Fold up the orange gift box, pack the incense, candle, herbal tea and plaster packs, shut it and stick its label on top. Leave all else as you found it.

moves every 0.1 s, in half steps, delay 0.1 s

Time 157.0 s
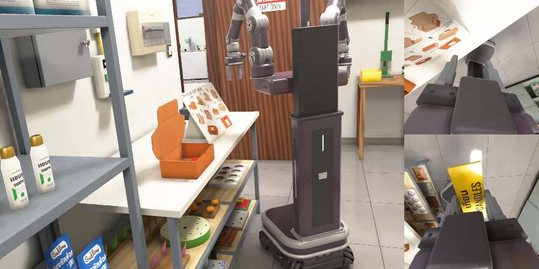C515 R713587825500600500597500477054e690470797 L542569802500600500592500539060e559460757

B510510425
B510510422
B509510423
B509509426
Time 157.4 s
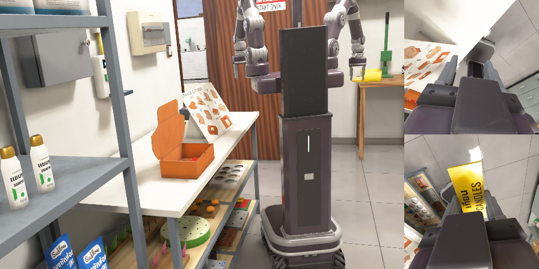C515 R727587804500600500589500455054e698470782 L555569821500600500599500517060e562460774

B509509430
B508509436
B507508444
B506506452
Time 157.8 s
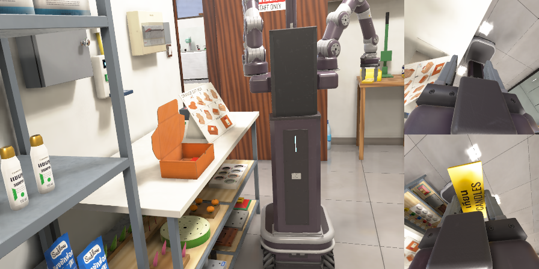C515 R735587783500600500578500437054e703470767 L571569835499600500600501496060e568460788

B504505462
B503504472
B502502483
hold
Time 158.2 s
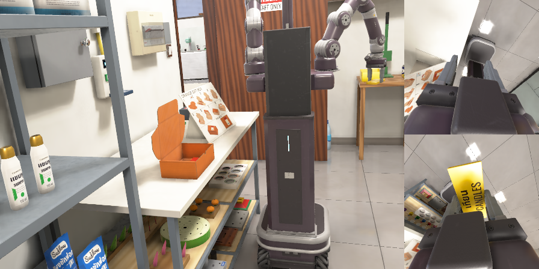C515 R738587772500600500571500430054e704470758 L579569840499600500599501486060e572460795

hold
B500500500
B501504497
B503510493
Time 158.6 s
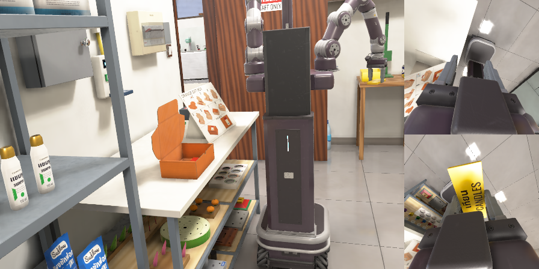C515 R738587771500600500570500429054e704470757 L580569841500600500599500485060e573460796

B504512492
hold
hold
hold
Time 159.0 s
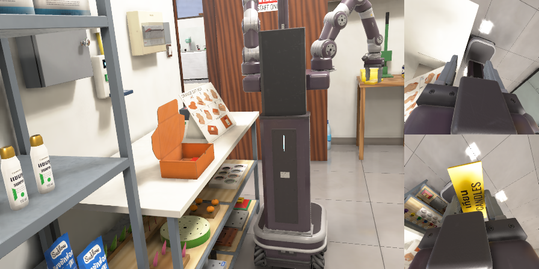C515 R734586772500600500569500428054e701470758 L578570844500600500599500483060e571460799

hold
hold
hold
hold
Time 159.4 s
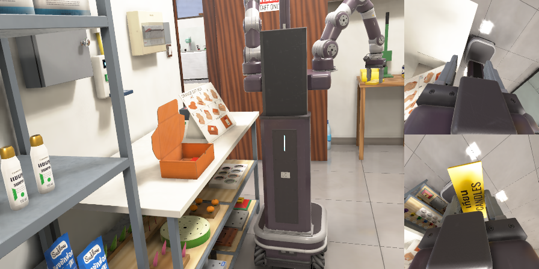C515 R736587771500600500569500428054e701470758 L579569843499600500599501483060e571460799

hold
hold
hold
L472504499500500500534
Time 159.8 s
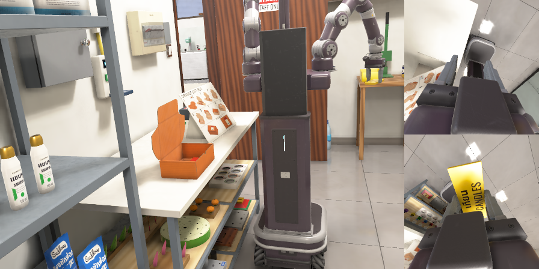C515 R735587771500600500569500428054e701470758 L579569844500600500599500483060e571460799

L440512501500496500500
L410518502500480500500
L390522503500464500500
L382524501500458500500
